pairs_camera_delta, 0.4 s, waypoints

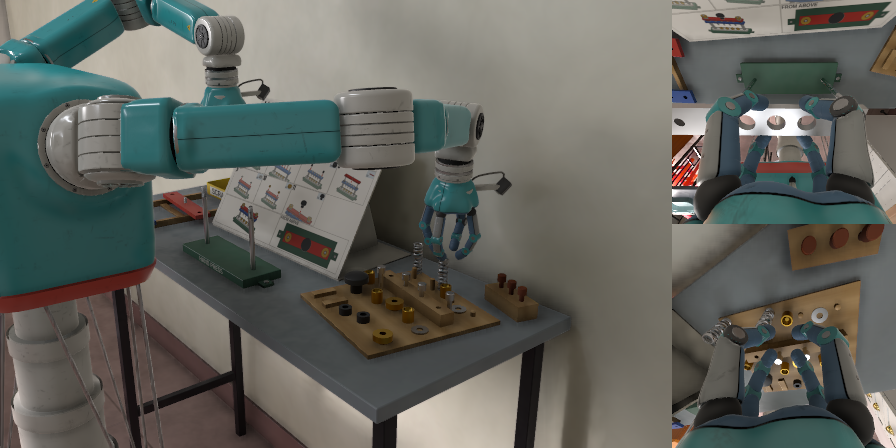R 186 42 1153, -1 92 39, -56 32 -76, 29, tips 0 -22 123, 21 0 123, 0 21 123, -21 0 123. L -206 -132 1295, 0 94 33, 99 4 -12, 48, tips 0 31 122, 31 0 122, 0 -31 122, -31 0 122. Base. Camera 506, -1 -95 -32

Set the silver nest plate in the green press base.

R: position x=+0 y=+0 z=+0 rotation rx=+0.1 ry=-0.1 rz=-0.1 grip=+1 thumb thumb_x=+0 thumb_y=+0 thumb_z=+0 index index_x=+1 index_y=+0 index_z=+0 middle middle_x=+0 middle_y=+1 middle_z=+0 ring ring_x=-1 ring_y=+0 ring_z=+0 | L: position x=+10 y=+18 z=-30 rotation rx=+0.0 ry=-0.4 rz=-0.2 grip=-15 thumb thumb_x=+0 thumb_y=-22 thumb_z=-9 index index_x=-31 index_y=+0 index_z=-16 middle middle_x=+0 middle_y=+31 middle_z=-15 ring ring_x=+31 ring_y=+0 ring_z=-16 | base forward=+0 left=+0 turn_left=+0.0
